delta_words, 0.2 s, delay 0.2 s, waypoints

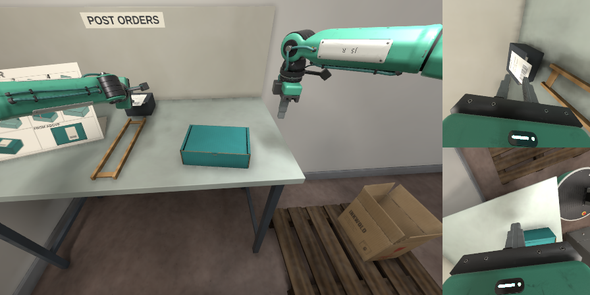R 207 316 531, 0 100 0, -7 0 -100, 0. L -388 334 710, -19 51 84, 5 86 -51, 28. Base. Head 1 41. Camera 465, 0 66 75, 100 0 0

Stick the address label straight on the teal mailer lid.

R right 4 up 1 away 2 tipaway 0 L left 9 down 4 away 4 tipaway 1 B500500500
